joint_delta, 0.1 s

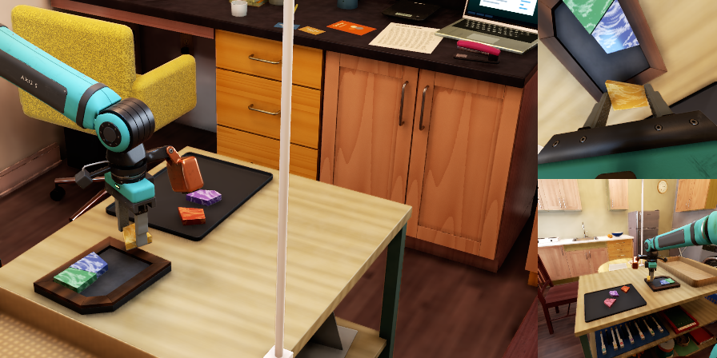R joints -18 -8 116 0 73 -66, 535 158 889, 0 0 -100, -100 9 0, 58. Camera 1722 -615 1741, -64 61 -46, 68 73 2

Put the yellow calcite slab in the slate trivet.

R534519491500491292497
